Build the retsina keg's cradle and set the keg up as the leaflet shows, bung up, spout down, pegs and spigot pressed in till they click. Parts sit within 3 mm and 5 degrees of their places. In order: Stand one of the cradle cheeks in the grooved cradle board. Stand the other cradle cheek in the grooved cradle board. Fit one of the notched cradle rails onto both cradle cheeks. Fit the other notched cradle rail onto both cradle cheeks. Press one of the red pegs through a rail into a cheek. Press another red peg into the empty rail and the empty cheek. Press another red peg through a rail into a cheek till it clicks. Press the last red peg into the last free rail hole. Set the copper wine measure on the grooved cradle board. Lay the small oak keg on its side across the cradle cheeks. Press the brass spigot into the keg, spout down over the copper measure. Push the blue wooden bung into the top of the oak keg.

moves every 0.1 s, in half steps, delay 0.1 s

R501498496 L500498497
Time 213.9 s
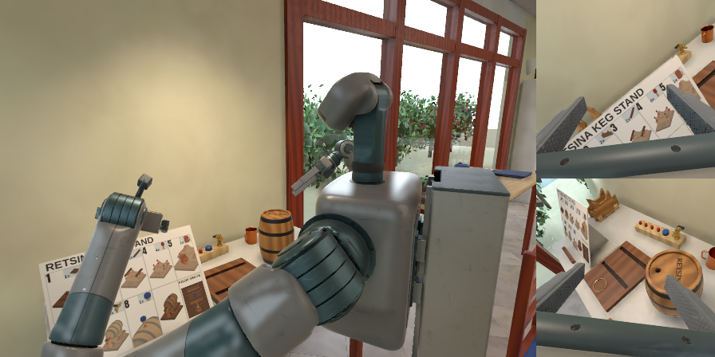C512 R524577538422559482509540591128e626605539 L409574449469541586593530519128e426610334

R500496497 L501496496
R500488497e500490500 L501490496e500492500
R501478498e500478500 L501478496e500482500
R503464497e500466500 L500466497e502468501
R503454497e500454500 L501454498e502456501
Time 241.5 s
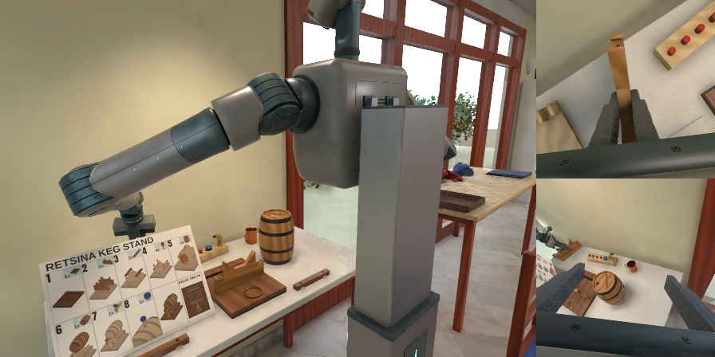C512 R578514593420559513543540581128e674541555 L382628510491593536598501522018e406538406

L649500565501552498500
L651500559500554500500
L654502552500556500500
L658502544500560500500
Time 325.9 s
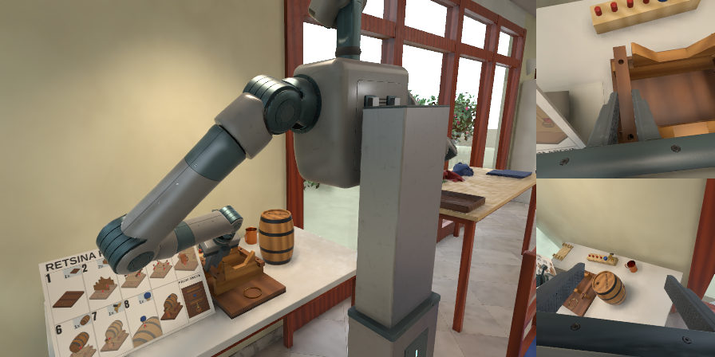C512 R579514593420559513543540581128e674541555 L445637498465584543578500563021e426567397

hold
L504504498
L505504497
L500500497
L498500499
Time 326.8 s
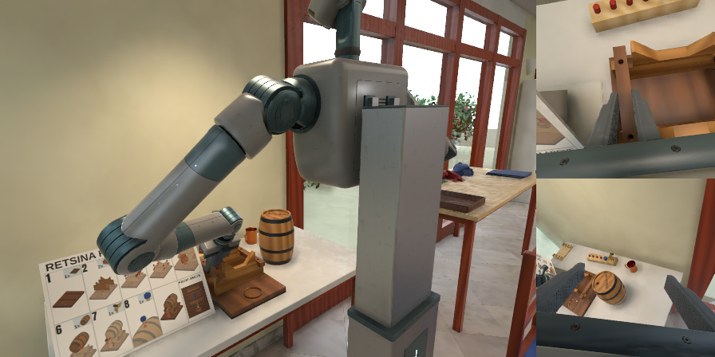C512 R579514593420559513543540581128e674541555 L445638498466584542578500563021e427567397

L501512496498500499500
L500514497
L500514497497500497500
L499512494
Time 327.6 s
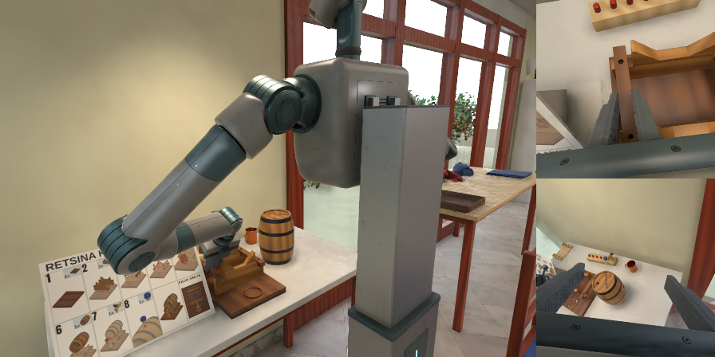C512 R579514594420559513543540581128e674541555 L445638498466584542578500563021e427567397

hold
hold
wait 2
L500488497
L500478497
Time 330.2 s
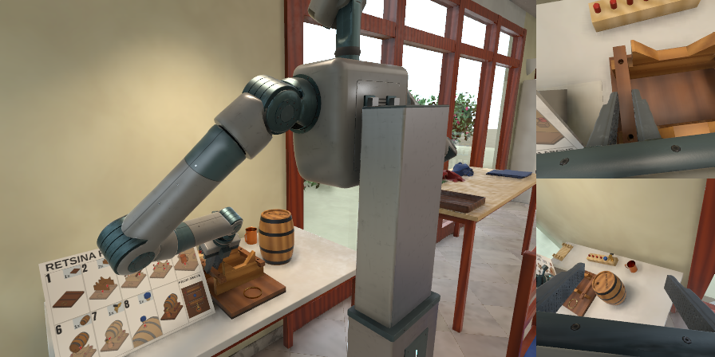C512 R579514593420559513543540581128e674541555 L445638498466584542578500563021e427567397

hold
hold
L500492497502500501500
L505464494506500502500
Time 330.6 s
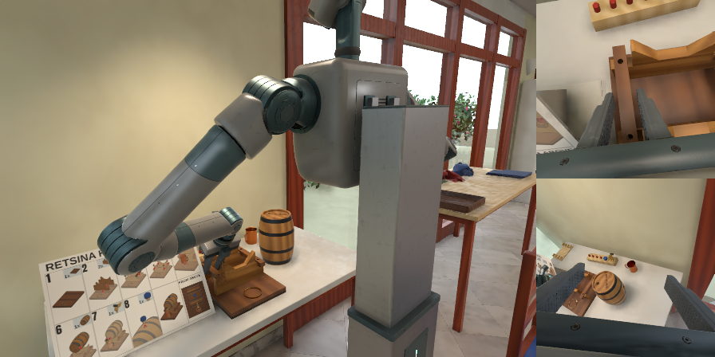C512 R579514594420559513543540581128e674541555 L446638498466584542578500563036e427567398

L511430493510502503500
L511398515525504507500
L509378543540508512500
L504372573550514515500
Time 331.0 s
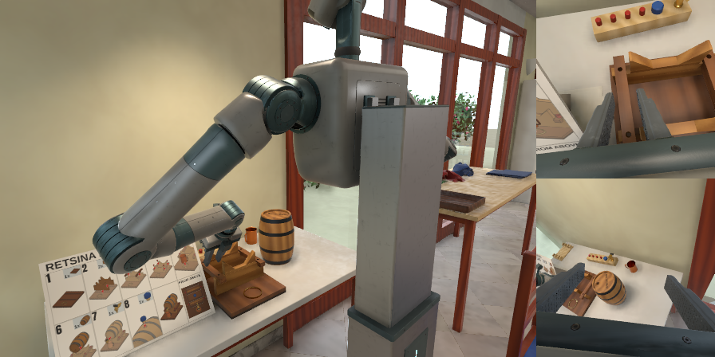C512 R579514593420559513543540581128e674541555 L447628499465580549578497562036e426565395

L501372594556518517500
L496378608554526519500
L493386619554532519497
L488396625553540520500
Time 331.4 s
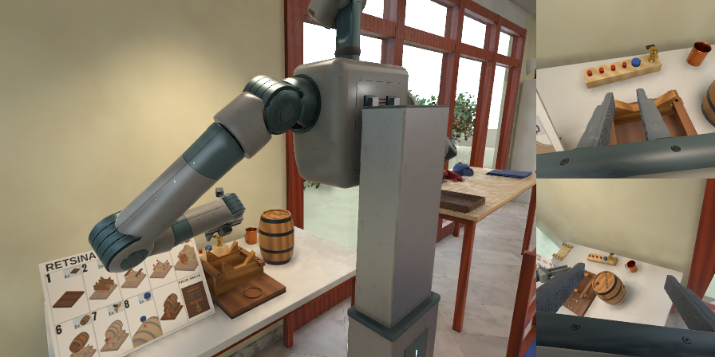C512 R579514593420559513543540581128e674541555 L447609514465560572585488552036e425564394

L484408629550550521500
L477428629542560521500
L471448626532568521500
L464480613516570521500
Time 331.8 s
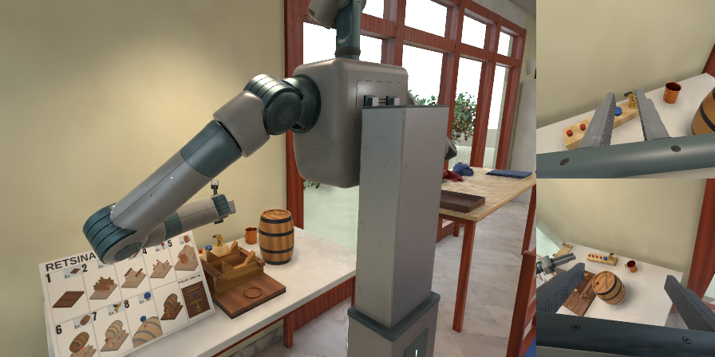C512 R579514593420559513543540581128e674541555 L445596534481536591596488525033e421560397

L457504597502568520500
L450530573489562520500
L447544552480552518500
L444558537475544515500
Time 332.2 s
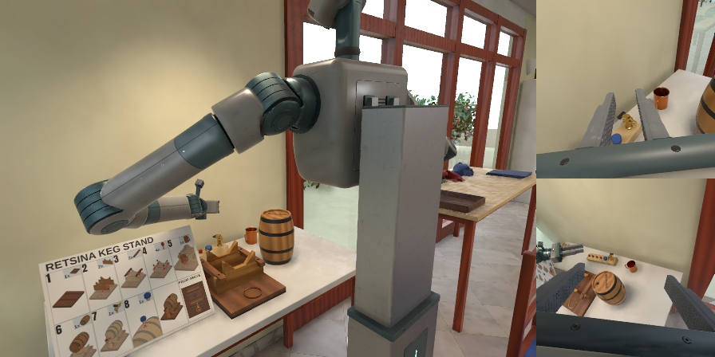C512 R579514594420559513543540581128e674541555 L439597550511534593599498489033e411549407

L438574522469538516500
L434588511463534516500
L426604496458528517500
L422616485453524516500
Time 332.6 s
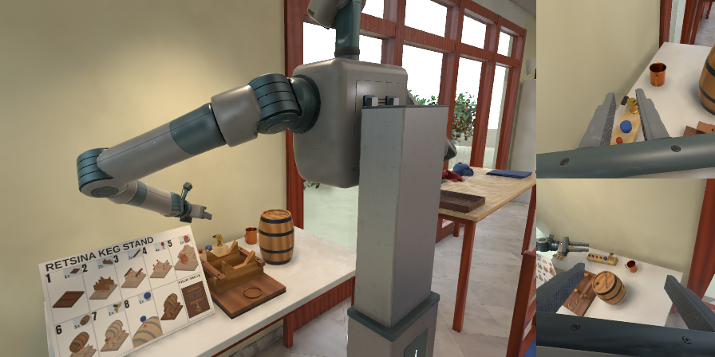C512 R579514593420559513543540581128e674541555 L430609554526549583595503469033e403533424

L419626475450518516500
L421630467450512516500
L432618463453508516500e523468633
L445600466457506514500
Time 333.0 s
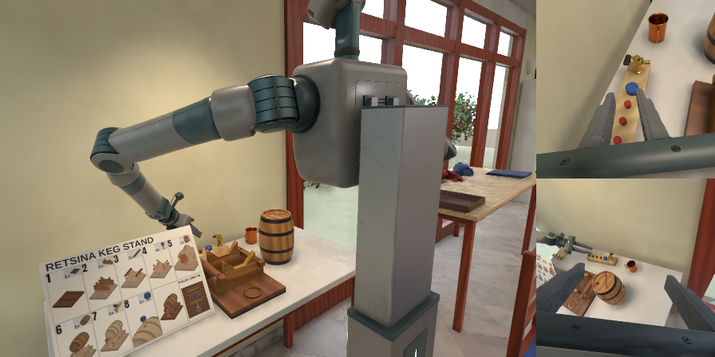C512 R579514594420559513543540581128e674541555 L418629551529570566591501459033e402522444

L465568474469504513500
L480538486
L494516492491500505500
hold
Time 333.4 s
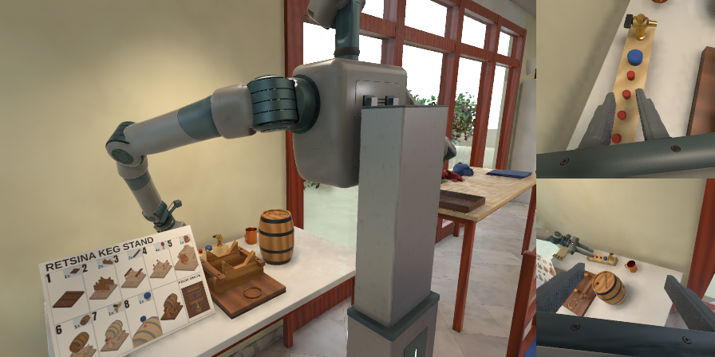C512 R579514594420559513543540581128e674542555 L412639547526581553590500457033e405519458

hold
hold
hold
hold
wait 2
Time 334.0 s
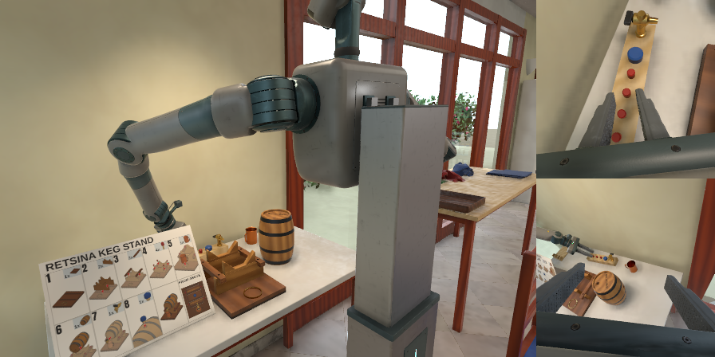C512 R579514594420559513543540581128e674542555 L413640547525582552590500457033e406518460

hold
L506512505
L510526513
L513538519
L511540522
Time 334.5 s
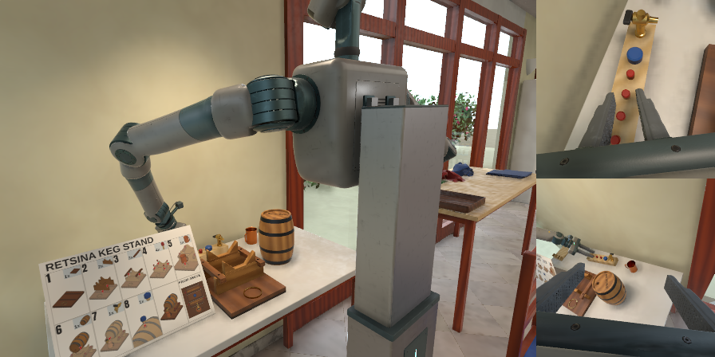C512 R579514593420559513543540581128e674542555 L413642548525582552590500457033e406520460

L510532519
L508522512
L505512507
L503506503502500501467
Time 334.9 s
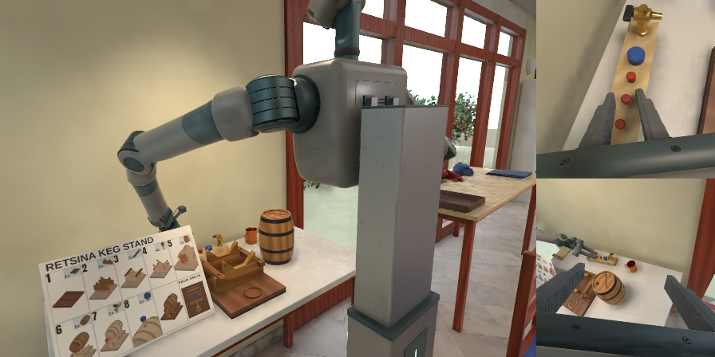C512 R579514594420559513543540581128e674542555 L415647551525582552590499457033e409526464

L500502500
hold
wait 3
L500494497
L500472497
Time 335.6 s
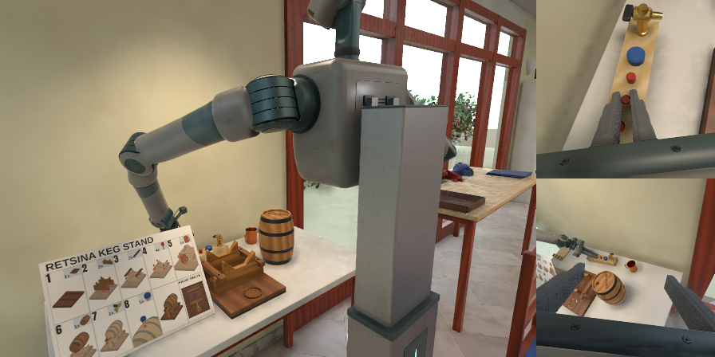C512 R579514594420559513543540581128e674542555 L415648552525582552590500457014e410527464

L501444496
L512416492503498503500
L530402483506496505500
R501498496 L551398469510492510500
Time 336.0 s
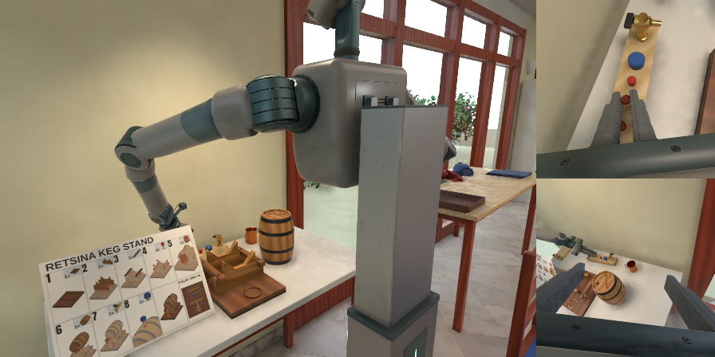C512 R579514594420559513543540581128e674542555 L415642552524581553590501457014e408520463

L570398456515488513500
L581400442520484516500
L586404433522484518500e470460416
L586404426523484519500e471492393
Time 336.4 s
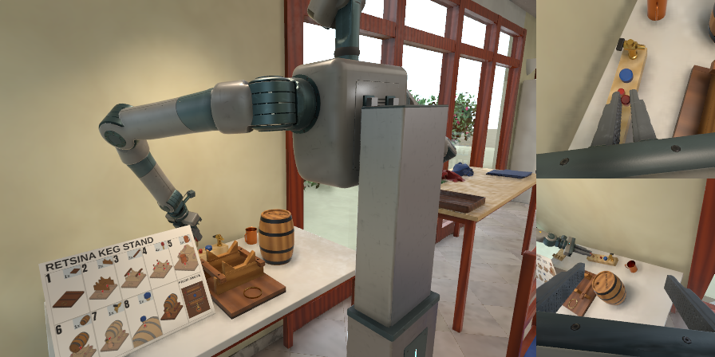C512 R579514594420559513543540581128e674542555 L424627546515579559592510463014e402506456

L583408418522484518500e477528377
L575412409520484519500e480552357
L565418398517486517500e489568343
L555428385515490513500e498564341
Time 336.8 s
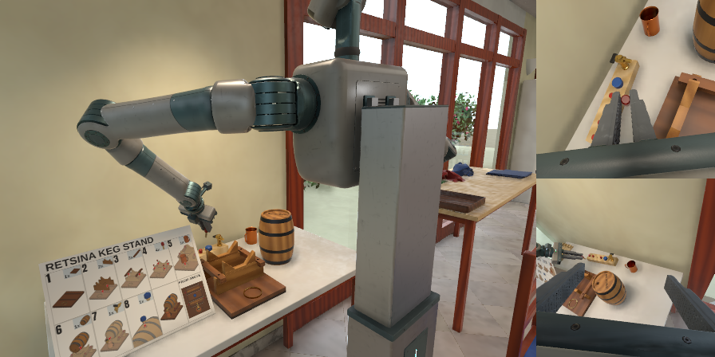C512 R579514594420559512543540581128e674542555 L437612535502572569593523473014e398506438

L547442373509496508500e507548343
L539470364501504498500e513524345
L533500359490510490500e516502348
L533538362478520479500e521496364
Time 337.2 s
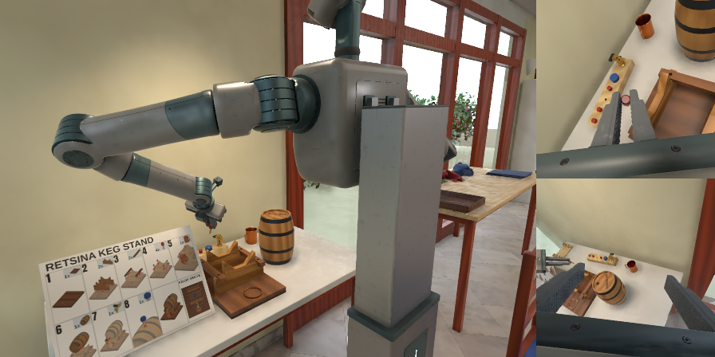C512 R579514593420559512543540581128e674542555 L445603516495569573593530478014e398514414

L537568370470526473500e515484403
L544592386467530468500e506484461
L545604407467528468500
L536600437473522476500
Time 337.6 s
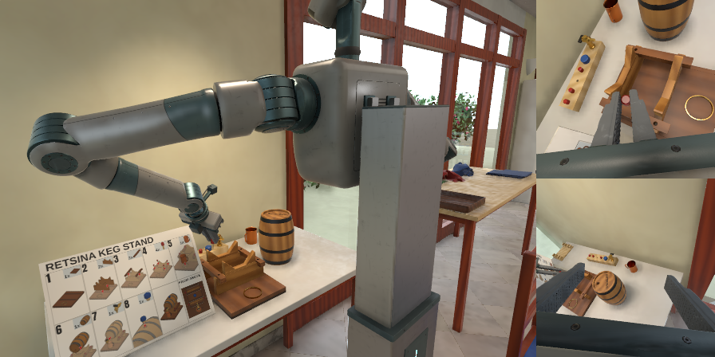C512 R579514593420559513543540581128e674541555 L451611496511577563592515465014e400513397

L523586462
L512556482491506492500
hold
hold
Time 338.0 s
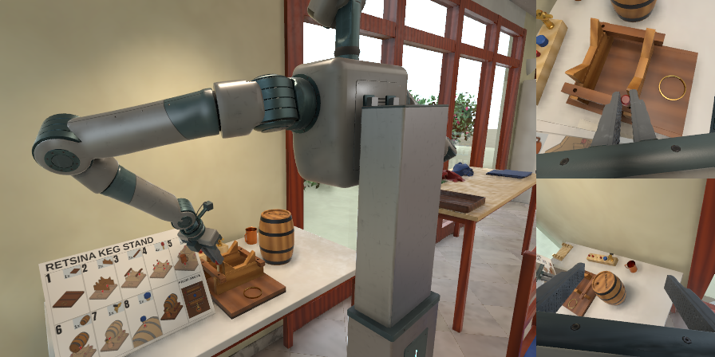C512 R578514594420559513543540581128e674541555 L455625488526582552589501455014e399514402

hold
hold
hold
hold
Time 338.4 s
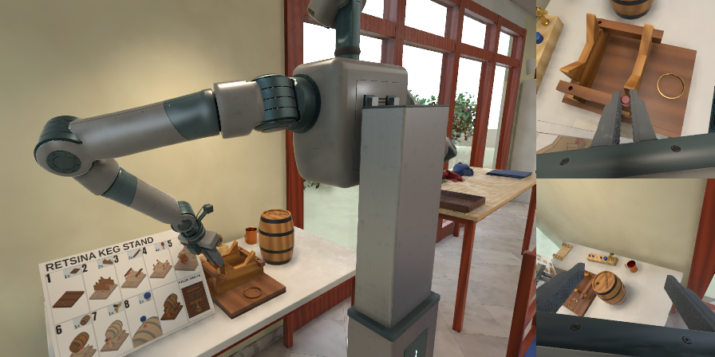C512 R579514593420559513543540581128e674541555 L456626487526582551589500455014e399514403

hold
L500500497
L497500497502500501500
L496504499
L496508499
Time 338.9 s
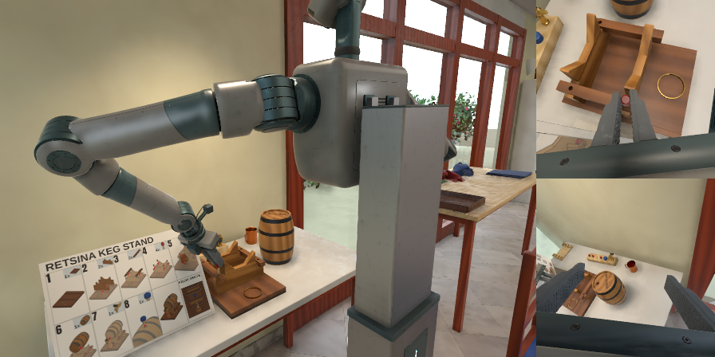C512 R579514593420559513543540581128e674541555 L455627488526582551589500455014e399514403

L498512499
L501512498
L501514498
L500514497
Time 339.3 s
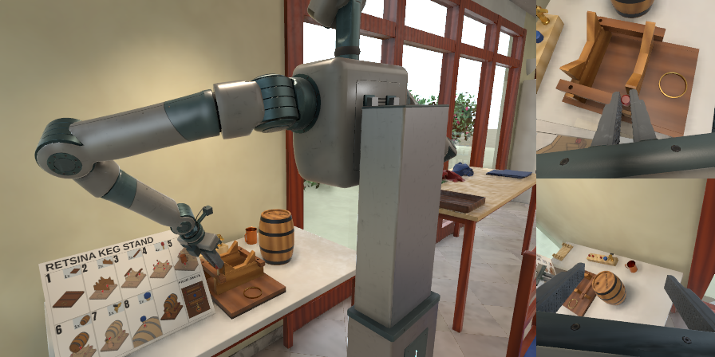C512 R579514593420559513543540581128e674541555 L455628488526582552589500455014e400516403

L500514497
L498514499
L500516497
L500518497
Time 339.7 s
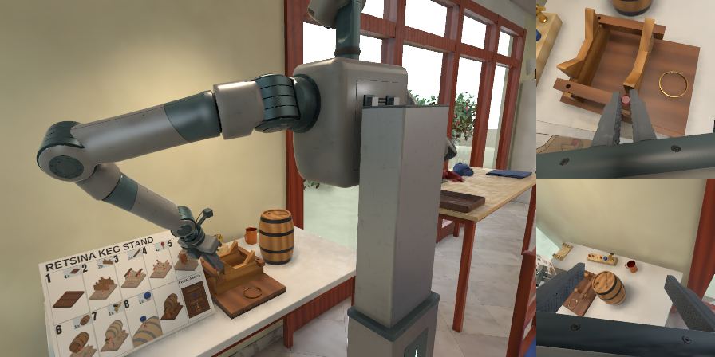C512 R579514593420559513543540581128e674541555 L455630488526581552589500455014e400517403

L500516497
L498516499
L498518499
L497520497
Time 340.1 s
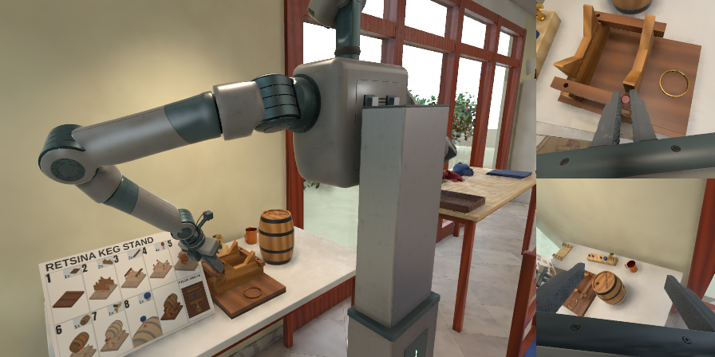C512 R579514593420559513543540581128e674541555 L455632488526581552589500455014e400519403

L498524496
L497522497
L497520497
hold
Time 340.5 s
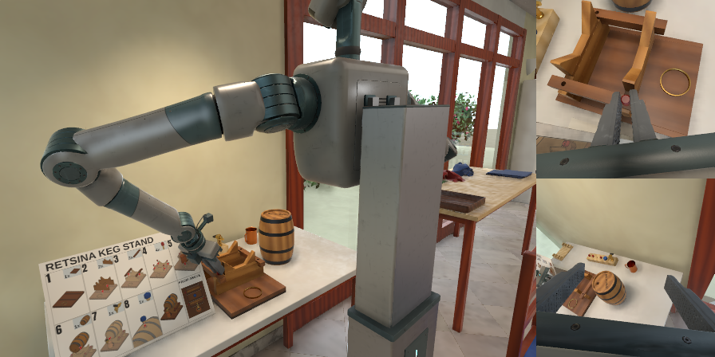C512 R579514593420559513543540581128e674541555 L455634488526581552589500455014e401521404

L498510496
L498506496
L497504497
hold
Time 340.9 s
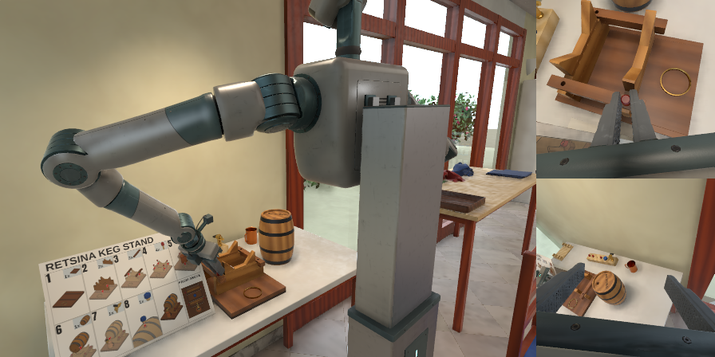C512 R579514593420559513543540581128e674541555 L455634488527581552589500455014e401521403

hold
hold
L498502499499500502510
L498500499
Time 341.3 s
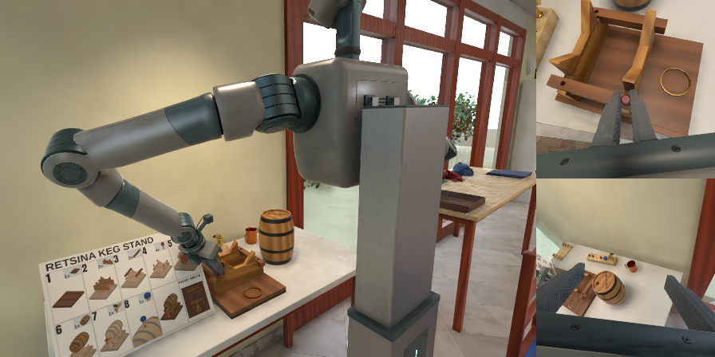C512 R579514593420559513543540581128e674541555 L455634488527581552589500455014e401521404

hold
L501490496
L498466490500498500500
L495436488499494502500
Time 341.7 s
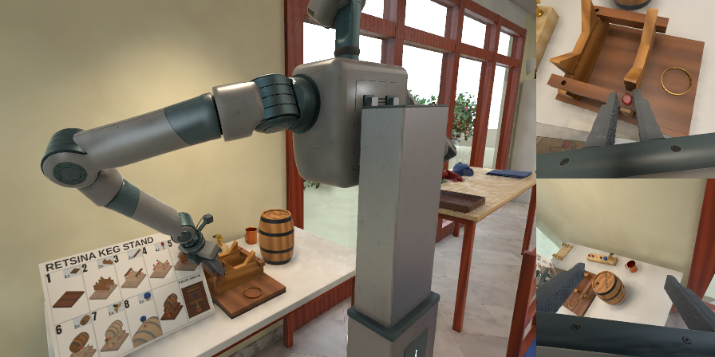C512 R578514594420559513543540581128e674541555 L455635488526582551589500455024e400521404

L492406504496482499500e493444474
L493392528491468498503e494454482
L493394562488456495500e493476515
L489408589485448493504
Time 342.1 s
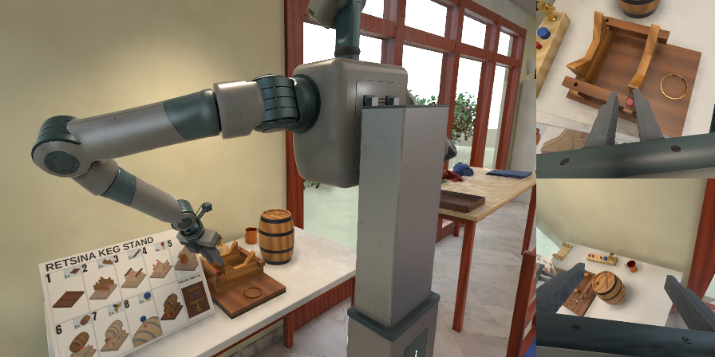C512 R579514593420559513543540581128e674542555 L454623488522582552592499462024e400514400

L478434609482440493500
L465458619482436493500
L450484622482432493500
L435506617481432495500
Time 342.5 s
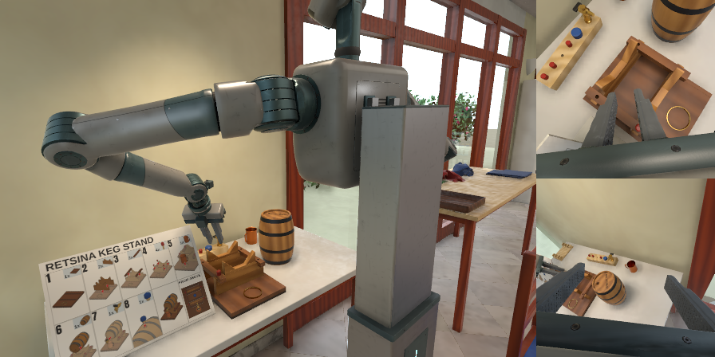C512 R579514593420559513543540581128e674541555 L452612501512586550599494487028e398512412

L424526608483432496500
L416540599483432496504
L409552589483434496500
L406560580484436497500
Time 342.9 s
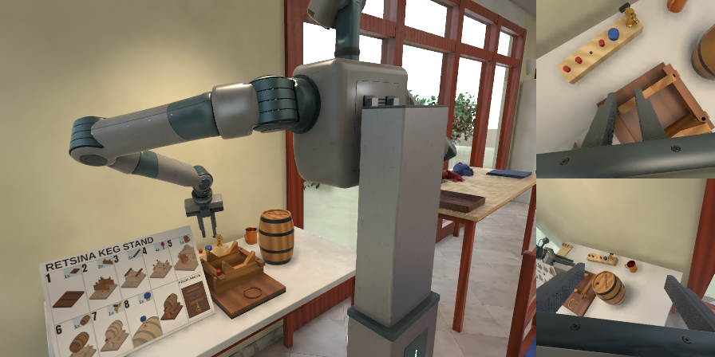C512 R579514594420559513543540581128e674541555 L440614521496591541596492528032e398515431

L402566572484438497500
L400572565484438497500
L398576558484438497500
L403580549484440500500
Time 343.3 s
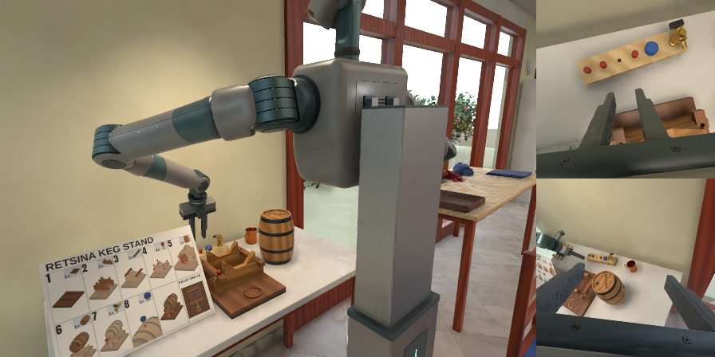C512 R579514594420559513543540581128e674542555 L425624534486595529580494559032e402520446

L416576540487446500500
L433568528489454501500
L457546514493470499500
L478524505
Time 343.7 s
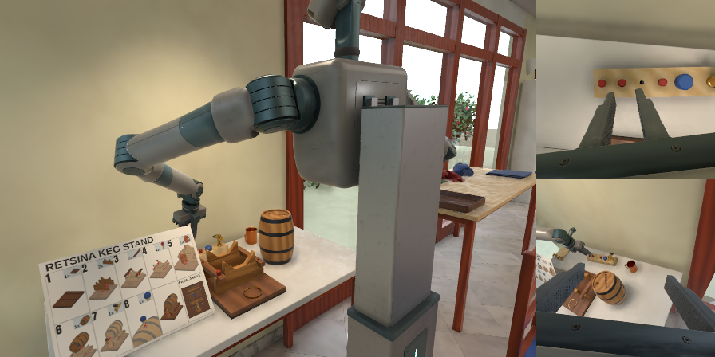C512 R579514594420559513543540581128e674542555 L411636542481597516559499581032e408528459

L490508500
hold
hold
hold
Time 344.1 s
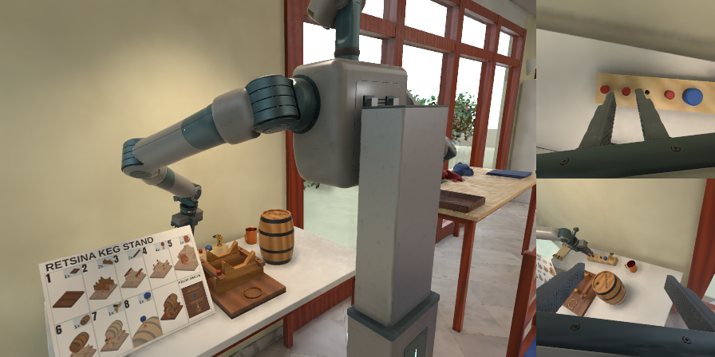C512 R579514593420559513543540581128e674542555 L409639543480597513553500585032e410530462

hold
hold
L497514500502498501500
L493530502
L492544504e519524524
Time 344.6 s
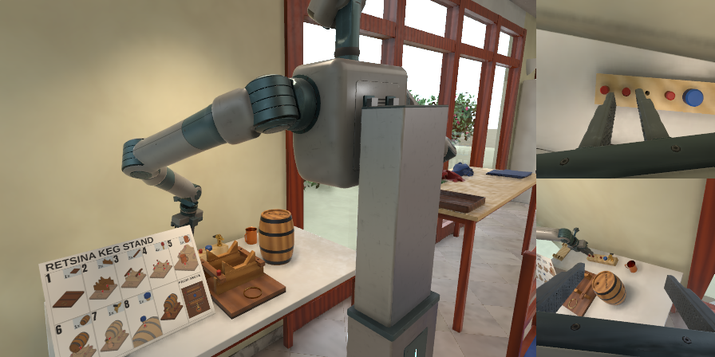C512 R579514594420559513543540581128e674542555 L409640543479597513553500585032e410530462

L489546504e521526522
L492538504
L493528502
hold
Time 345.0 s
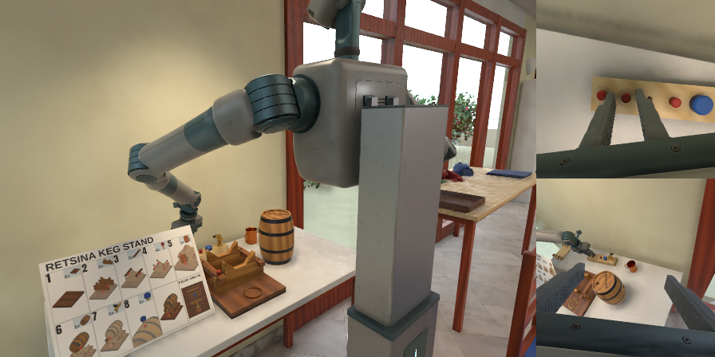C512 R579514594420559513543540581128e674542555 L407647544479597513553500585032e413534465

L498508499500500500468
hold
hold
hold
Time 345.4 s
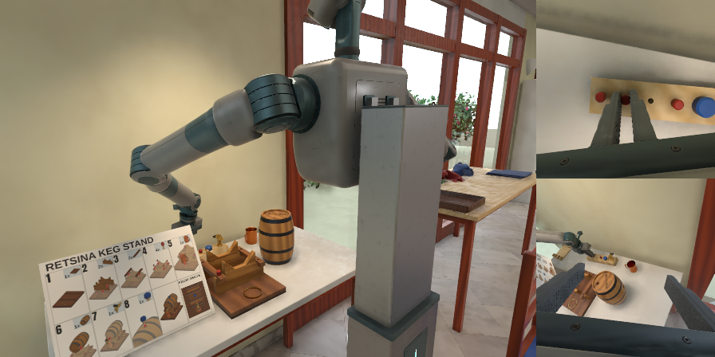C512 R579514593420559513543540581128e674542555 L407649544479597513553500585015e414535465

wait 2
L500494497
L500470497
L503442497502498501500
L524420493501488498500
L551414488504476495500
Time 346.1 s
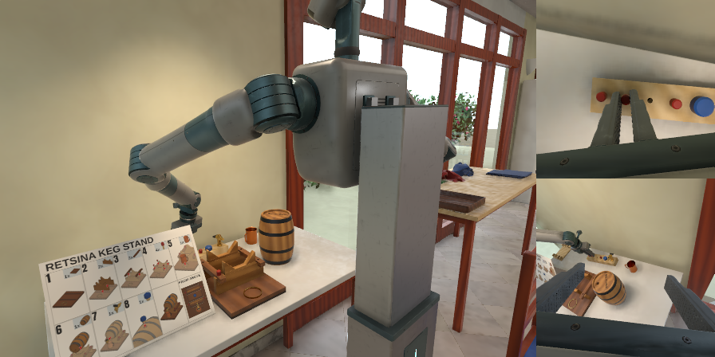C512 R579514594420559513543540581128e674542555 L407646544479597513552500585015e413533464

L589422490504464493500
L617434493505456491500
L636446501505450491500e513496531
L645452510503446490500
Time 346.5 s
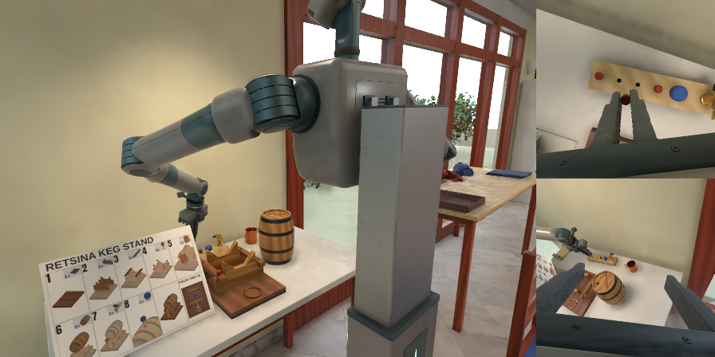C512 R579514593420559513543540581128e674542555 L418634543480597512538497592015e410528463

L646454514502442491500
L648454515498438493500
L648456505495434496500
L646458493492430501500
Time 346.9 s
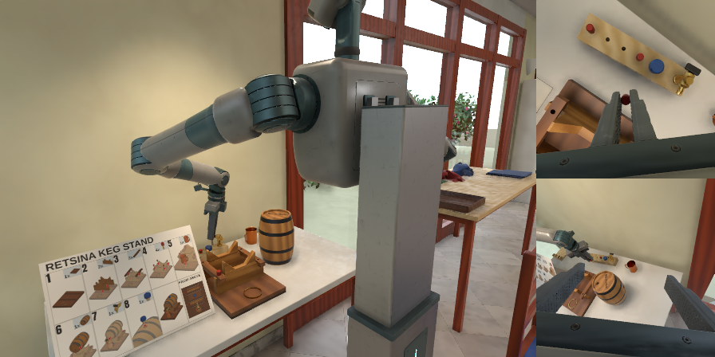C512 R579514594420559513543540581128e674542555 L440627545481598508509494599015e414529470

L637474462491426505500
L622492440488426508500e558538558
L586520436490440510500
L552538452492460506500
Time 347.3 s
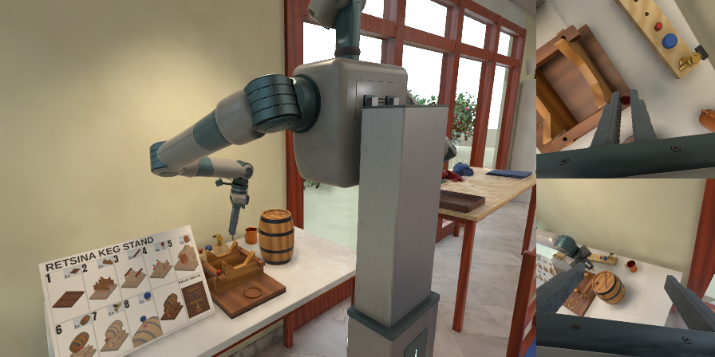C512 R579514594420559513543540581128e674541555 L462622542479598496471498596015e423534481

L521538471
hold
L501510493500496500500
hold
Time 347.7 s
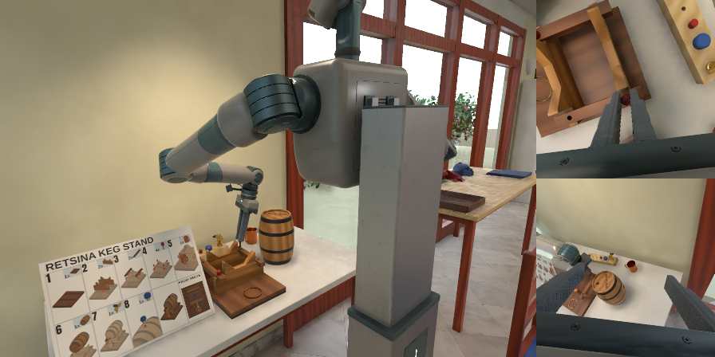C512 R579514594420559513543540581128e674541555 L468627536478597488455500589015e427539483

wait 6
L498498499
hold
hold
hold
